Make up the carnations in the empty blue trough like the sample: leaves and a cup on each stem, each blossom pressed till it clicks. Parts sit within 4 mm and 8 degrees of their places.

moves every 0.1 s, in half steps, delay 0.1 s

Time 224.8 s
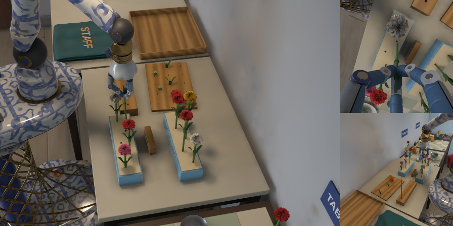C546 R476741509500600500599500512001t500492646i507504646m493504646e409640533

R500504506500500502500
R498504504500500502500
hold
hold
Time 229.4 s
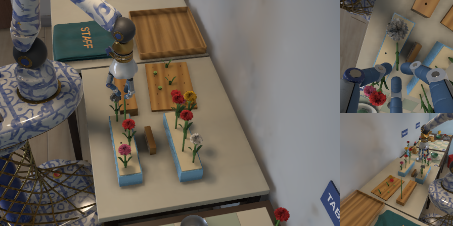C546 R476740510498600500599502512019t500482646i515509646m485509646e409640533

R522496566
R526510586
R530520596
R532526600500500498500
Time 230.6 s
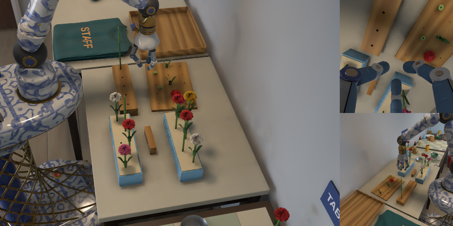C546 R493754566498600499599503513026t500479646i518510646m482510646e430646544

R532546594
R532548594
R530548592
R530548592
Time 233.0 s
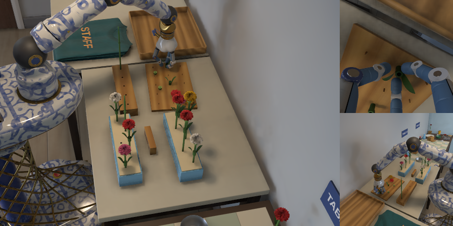C546 R512797618499600500599501514019t500482646i515508645m485508645e460687577

R502504502t500504501i498499501m502498501
Rt500503501
Rt500505500i496497500m504497500
Rt500506500i496497500m505497500
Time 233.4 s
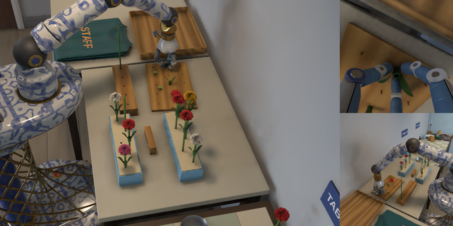C546 R513798618500600500599500514015t500485647i514508647m486508647e461688577

Ri496497500m505498500
Rt500501499i499499499m501499499
Rt500503497i494497496m505497496
hold
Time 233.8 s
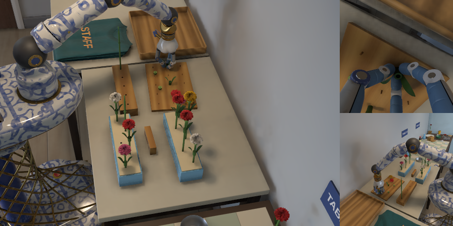C546 R513798618500600500599500514010t500488648i512507647m489506648e461688577

Ri495498497
Ri496498498m505498498
Rt500503499
hold
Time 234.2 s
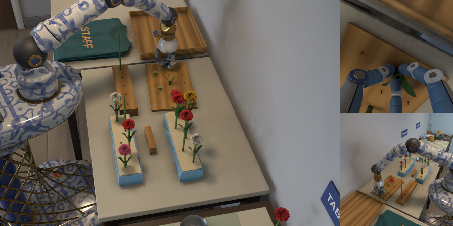C546 R513798618500600500599500514009t500489646i511506646m489506646e461688577

R500496498
R500482498
R498464492
R490448476
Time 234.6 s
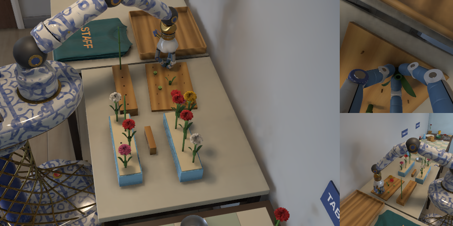C546 R513796618500600500599500514009t500489646i511506646m489506646e460687577

R484438458
R478434438500498500500
R474434424
R472436418
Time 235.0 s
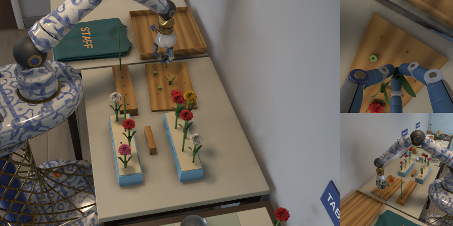C546 R510784610500600501599499514009t500489646i511506646m489506646e456674570

R470440416498498502500
R470442412
R470442410500498502500
R468446410500498502500
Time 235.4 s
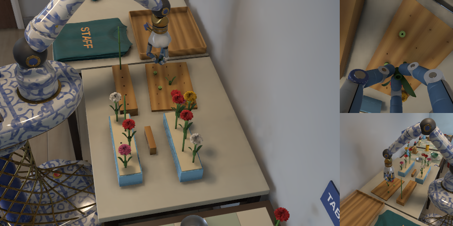C546 R504771592501600500599499516009t500489646i511506646m489506646e447660558

R468448410498498502500
R468450410498498502500
R468450408
R468452406498498502500
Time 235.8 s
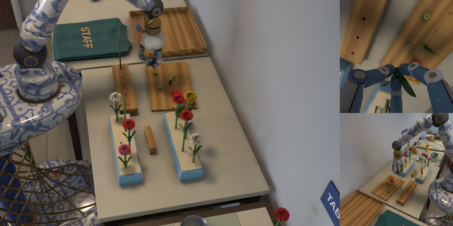C546 R497759572501600501599499517009t500489646i511506646m489506646e435649547

R468454406498496502500
R468454406
R466456406
R466458406500498502500
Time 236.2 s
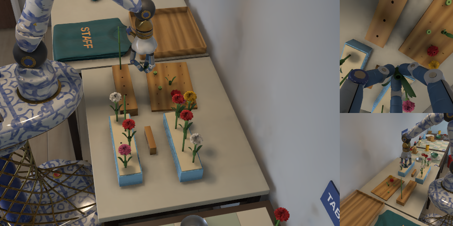C546 R490748550500600500598499519009t500489646i511506646m489506646e419642538

R468458404
R468460404
R468462404498498502500
R468466406
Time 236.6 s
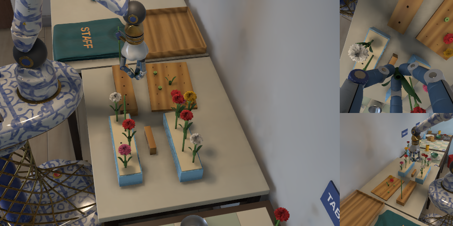C546 R484740532500600501598500520009t500489646i511506646m489506646e411640535

R470472412
R476482428
R482492446
R490508470
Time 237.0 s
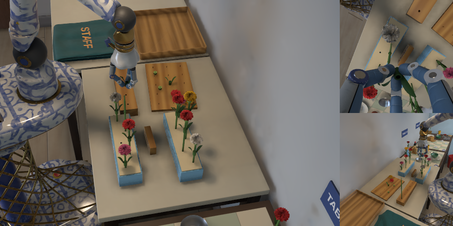C546 R477734512500600501598500521009t500489646i511506646m489506646e405639533

R498522488
R500518498
R500506500
hold
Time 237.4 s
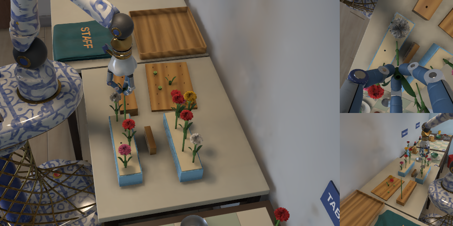C546 R476737510499600500598501521009t500489646i511506646m489506646e407639533

hold
hold
R502504500500498498500
R502510502
R500512502500498500500
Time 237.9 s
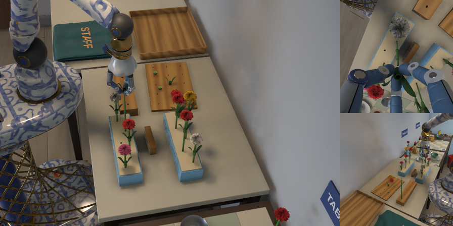C546 R476738510500600500598500522009t500489646i511506646m489506646e407639533

R500512502
R500510500500498500500
R500508500
R500506500
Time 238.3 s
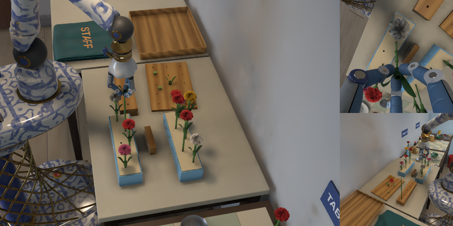C546 R476740510500600500597500523009t500489646i511506646m489506646e408639533

R500506500
R500506500
R498506500
R498506498
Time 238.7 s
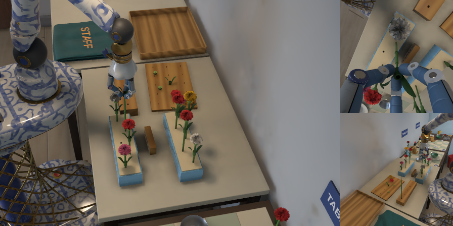C546 R476742510500600500597500523009t500489646i511506646m489506646e409640533

R498506498
R498508498
R498510500
R498510500
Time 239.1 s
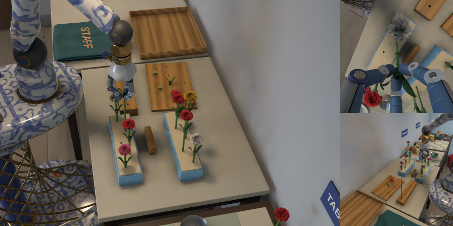C546 R476743510500600500597500523009t500489646i511506646m489506646e409640532

R502508500
R504506500
R504506500
R502506500
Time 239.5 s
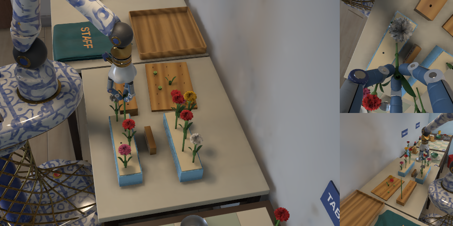C546 R476745510500600500597500523009t500489646i511506646m489506646e410640532

R500506500
R500506500
R500508500i495499498m506498497
R500508500500500498500
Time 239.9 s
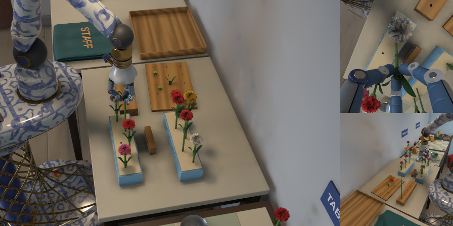C546 R476747510500600500597500523009t500489646i511506646m489506646e411640532

R500508500500500496500
R498510500502500494500
R498512500502500494500
R498510500500500496500
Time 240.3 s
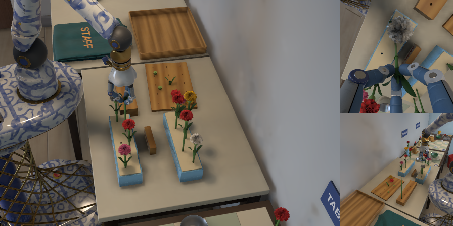C546 R476749510503600500597497523009t500489646i511507646m489506646e411640532

R500506500500500498500
hold
R500500500
hold
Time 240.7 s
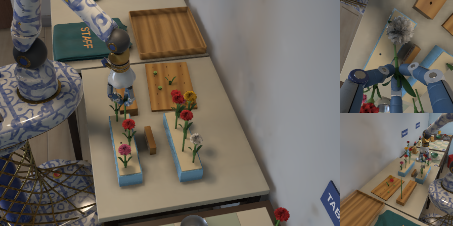C546 R476750510504600501597495523009t500489646i511507646m489506646e411640532

R500500500
R500510500
R500522500500500498500
R498532500
R498536500
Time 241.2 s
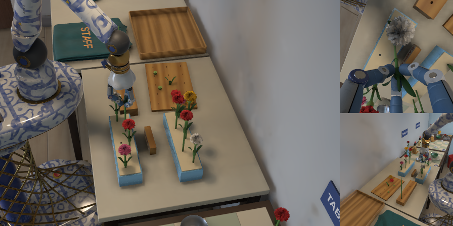C546 R476753510505600501597495523009t500489646i511507646m489506646e413641531

R500534500
R500528500t500502499i496498498m504498498
R498518500t500501499i498499499m502499499
Rt500499500i501500500m499500500
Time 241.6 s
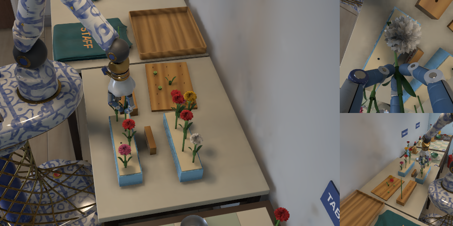C546 R476760510505600501597495523009t500489646i511507646m489506646e417641530

R500502502i501501500m499501500
Rt500498500i502501500m498501500
Rt500497500i502502500m498501500
Rt500494500i504503500m496502500
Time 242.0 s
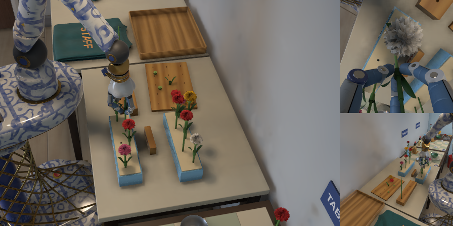C546 R476761510505600501597495523012t500487646i513508646m488507646e418642530

Rt500492500i505503500m495503500
Rm495503500
hold
hold
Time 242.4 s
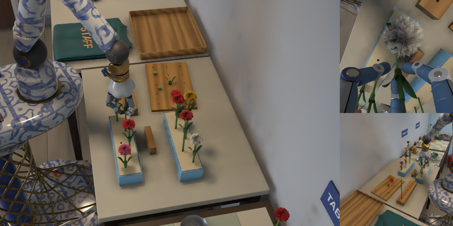C546 R476761510505600501597495523023t500480646i517510646m483509646e418642530

hold
R498498498i501500500
R492488498
R484472496
R480460496500500502500
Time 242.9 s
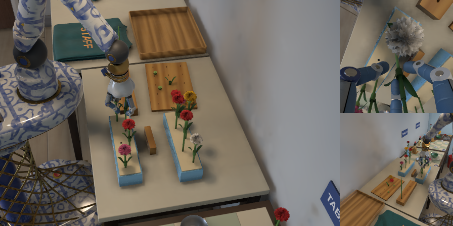C546 R475760510505600501597495523027t500479646i518511646m481510646e416641530

R482454496500500504500
R490450498
R498446500500500504500i499499500m501500500
R504446502t500501500i498499499m502499499
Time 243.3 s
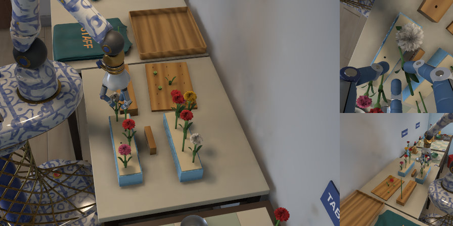C546 R472750509504600501597496523027t500479646i519511646m481510646e408639532

R510448504t500503499i495497498m505498498
R522460514500498500500t500502500i498499500m502499500
R538474528500496500500i498499499m503499499
R550492550500496500500t500499501i502501501m498501501
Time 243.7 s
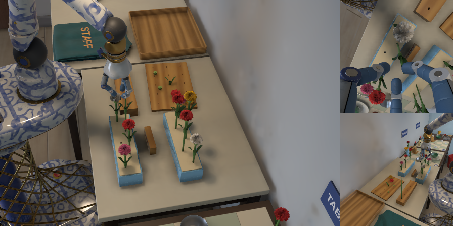C546 R474740510503600501597497524021t500481646i515509645m485509645e404639533

R554510570500496502500t500501500i499500500m500499500
R550522584500494500500t500503499i497498499m503498499
R544532588500492500500t500500501i501501501m499500501
R538536590500492500500t500503499i497498499m503498499
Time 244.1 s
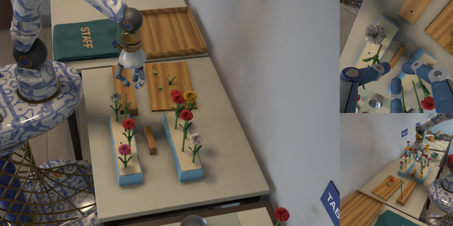C546 R485741524502600500596498527020t500481646i515509645m485509645e412640534

R534540592500494500500t500499501i502501502m498501502
R528544594500494500500e548514512
R526544592502492498500i502501501
R524546592502492498500m499501500
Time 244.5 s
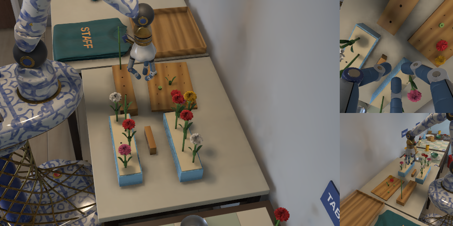C546 R492750547501600499594499533020t500482647i516509647m484509647e425644538

R520548592500492500500
R518548592500492500500
R516548592502492500500
R514550592502494500500
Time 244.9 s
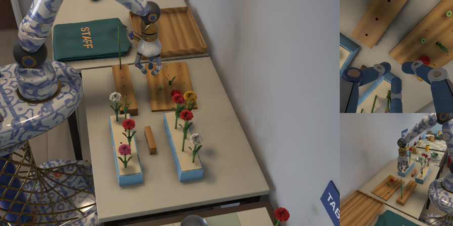C546 R497761567501600499592500538021t500481647i516509647m484509647e436650546

R514550590502494500500
R512552590500494500500
R510552590500494498500
R508552588502494498500
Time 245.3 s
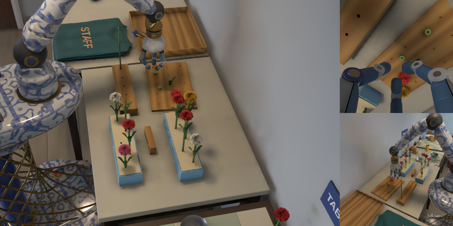C546 R499771584500600499591501542022t500481647i516509647m484509647e444656553

R506550580502494500500
R504546566
R504540550
R502534528
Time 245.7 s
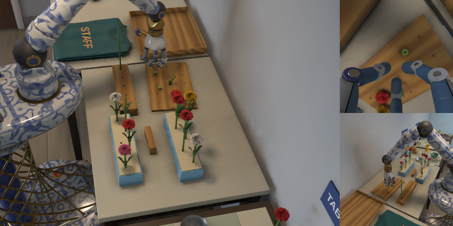C546 R500782601499600500589501545022t500481647i516509647m484509647e451666564

R500530510
R500518502
R500506500
hold
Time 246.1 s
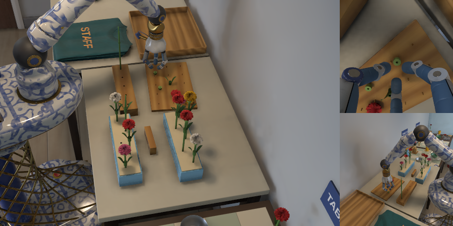C546 R500788605500600500589500545022t500481647i516509647m484509647e453670567

R500500500500498500500
hold
hold
R498510498
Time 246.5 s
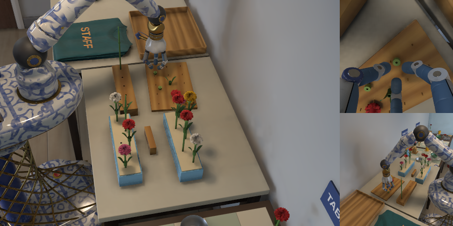C546 R500788605500600500589500546022t500481647i516509647m484509647e454670567

R498524498
R500534500
R500536502
R500528500
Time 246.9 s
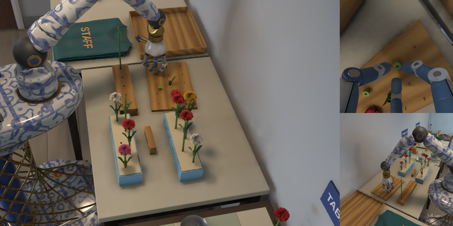C546 R500793605500600500589500546022t500481647i516509647m484509647e455673568

R500520498t500502500i499499500m501499500
R500510498t500505500i496498500m504498500
R500506500t500505500
Rt500505500i496498500m504497500
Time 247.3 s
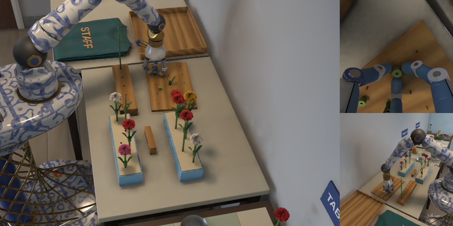C546 R500797605500600500589500546019t500483647i515509647m484509647e457675570

Rt500505500i496497500m504497500
Rt500501500i498499500m501500500
Rt500503498i496497497m505498497
Rt500504497i495497496m506497496
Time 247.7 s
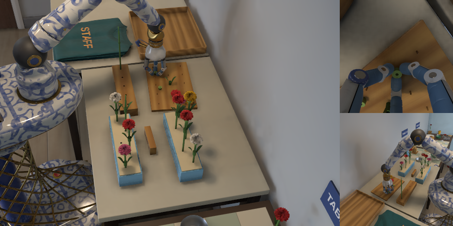C546 R500798605500600500589500546012t500487648i513507647m487507648e457675570

R498486498
R498468496i495498498m504497498
R494450480
R490438462500498500500
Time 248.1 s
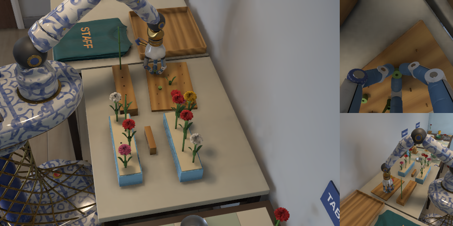C546 R500795605500600500589500546011t500487646i512506646m488507646e456673569

R484432442500496500500
R482434428500496500500
R480436418500496500500
R478440414498496502500
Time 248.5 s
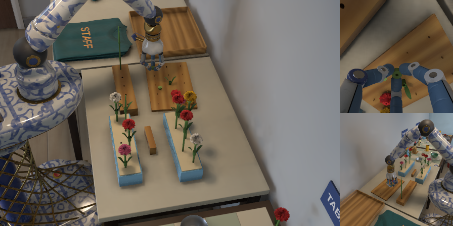C546 R497781593501600501588499548011t500487646i512507646m487507647e448661559

R476444412498496502500
R476446410498494502500
R476446410500494502500
R476448410500494502500
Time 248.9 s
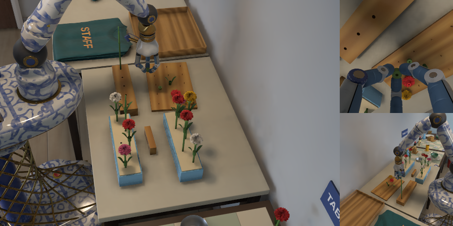C546 R493768575501600500586499551011t500487646i512507646m487507647e438651548

R476448408
R476450408498496502500
R478450410498494502500
R478450410498494502500
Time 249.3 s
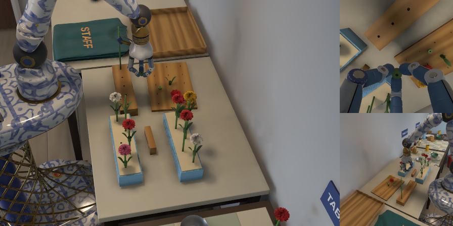C546 R487757555500600501584499554011t500487646i512507646m487507647e425644539

R476450408498494500500
R476450408500496500500
R478450408500496502500
R478452410498496502500
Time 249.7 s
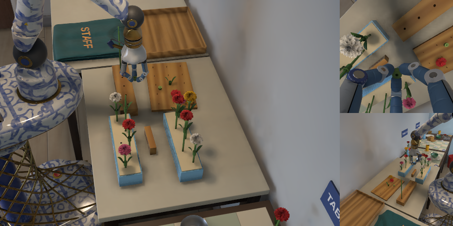C546 R482746535501600501582499558011t500487646i512507646m487507647e413640535

R478454414498496500500
R480456418498496500500
R484468434
R488484450
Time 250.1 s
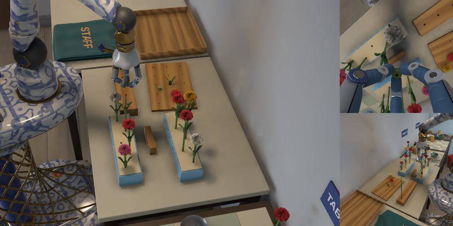C546 R477735515501600500580499560011t500487646i512507646m487507647e405639534

R494504472
R498520490
R500520498
hold
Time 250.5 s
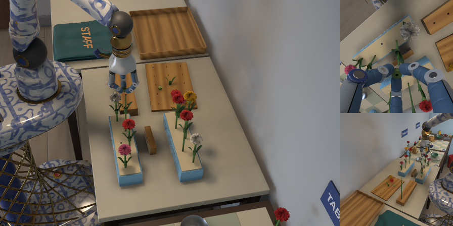C546 R476737510500600500580500560011t500487646i512507646m487507647e406639533

Rt500503499i495499498m505497497
hold
hold
R500500502
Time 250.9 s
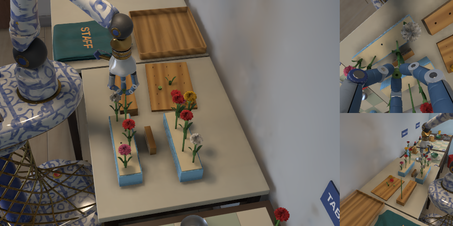C546 R476738509500600500580500560011t500487646i512507646m487507646e406639533

R500504504
R500508504
R500510504
R502510504
